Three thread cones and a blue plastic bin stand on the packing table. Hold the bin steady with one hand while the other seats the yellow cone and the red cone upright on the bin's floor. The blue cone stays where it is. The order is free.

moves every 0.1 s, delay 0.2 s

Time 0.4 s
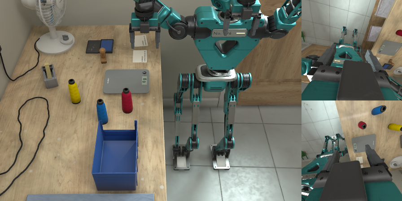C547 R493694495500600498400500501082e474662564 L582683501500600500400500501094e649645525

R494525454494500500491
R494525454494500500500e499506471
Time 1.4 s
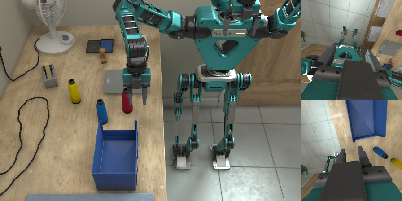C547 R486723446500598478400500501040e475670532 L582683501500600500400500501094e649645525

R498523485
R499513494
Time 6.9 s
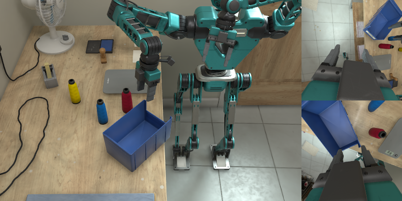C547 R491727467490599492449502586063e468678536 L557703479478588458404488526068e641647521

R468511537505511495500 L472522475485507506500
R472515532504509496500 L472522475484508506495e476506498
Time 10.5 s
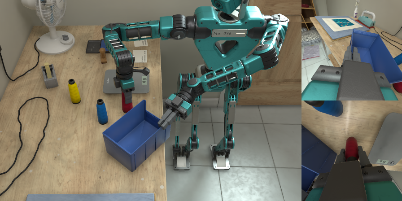C547 R472756489500600500466500594038e455721558 L507742437435524428426500567007e610703491

R500495500500500500490
R500489500500500500490
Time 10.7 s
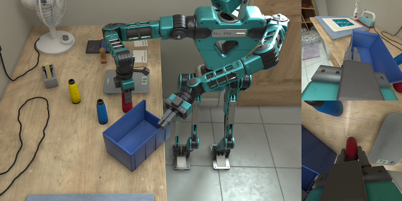C547 R472756489500600500466500594037e455721558 L507742437435524428426500567007e610703491

R500482500
R500479500
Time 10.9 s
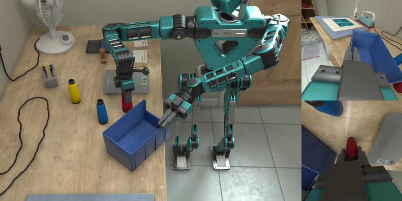C547 R473756489500600500466500594036e455720557 L507742437435524428426500567007e610703491

R500483500
R500488500
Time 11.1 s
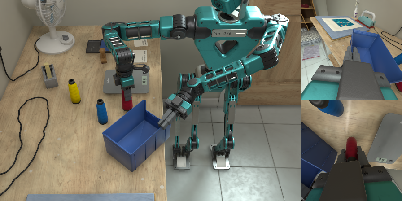C547 R473752489500600500466500594035e455718557 L507742437435524428426500567007e610703491

R500494500
hold
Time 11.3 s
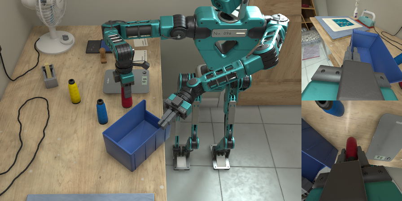C547 R473748489500600500466500594035e455716556 L507742437435524428426500567007e610703491

hold
R499490500
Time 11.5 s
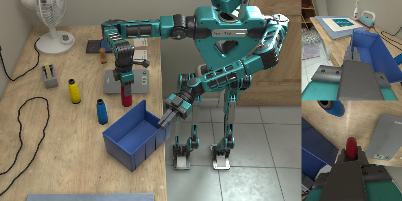C547 R473746489500600500466500594035e455715556 L507742437435524428426500567007e610703491

R500479500
R501467497
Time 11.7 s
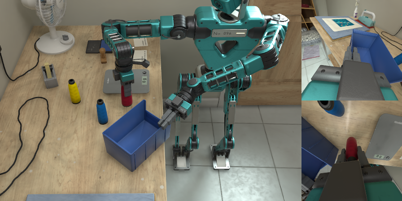C547 R473746489500600500466500594035e455715556 L507742437435524428426500567007e610703491

R502459493
R505458486500503500500e507456488
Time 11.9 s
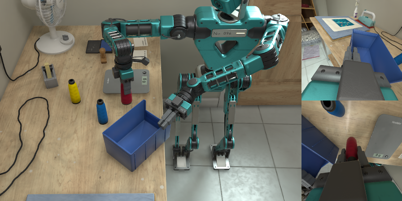C547 R472742489500600500466500594035e455712556 L507742437435524428426500567007e610703491

R507463480500506500500
R508473477500511500500
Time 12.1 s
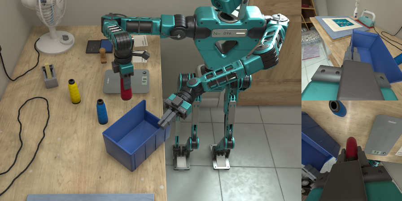C547 R473733487500600500466500594035e456703554 L507742437435524428426500567007e610703491

R509481475499516500500
R510487472499518500500
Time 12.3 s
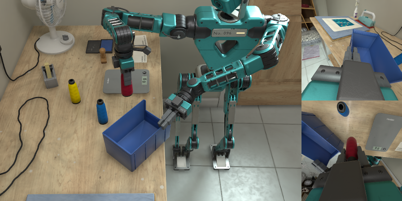C547 R474724483500600501471500596035e458693550 L507742437435524428426500567007e610703491

R510490470500518500500
R511494468500517500500
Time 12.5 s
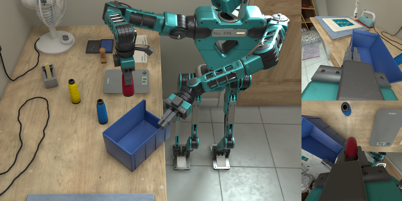C547 R476720477500600500483500598035e461686546 L507742437435524428426500567007e610703491

R511498467499517500500
R510502469499518501500
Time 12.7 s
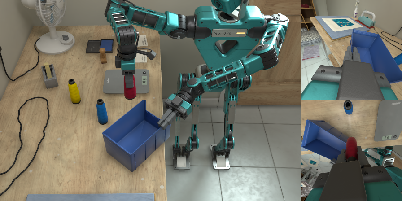C547 R478718471500600501497499600035e465679541 L507742437435524428426500567007e610703491

R510507473500518500500
R509514475500515500500
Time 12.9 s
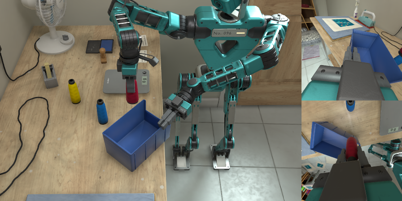C547 R481717463500600500510500600035e470675535 L507742437435524428426500567007e610703491

R507521476499512500500
R506534481499507500500
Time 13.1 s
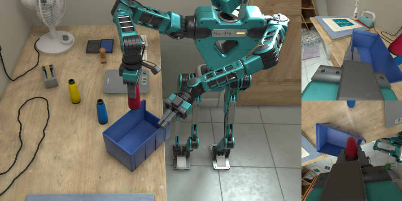C547 R483719457500600501524499597035e474673529 L507742437435524428426500567007e610703491

R504545487e498516487
R502549493e494519491
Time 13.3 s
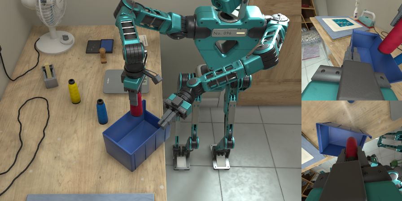C547 R485723451500600500533500594035e476673524 L507742437435524428426500567007e610703491

R501548498500500500500
R500539500
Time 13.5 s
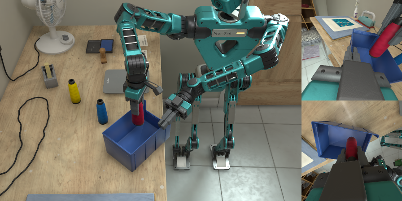C547 R486733448500600500535500594035e476677521 L507742437435524428426500567007e610703491

R500529501
R500520501
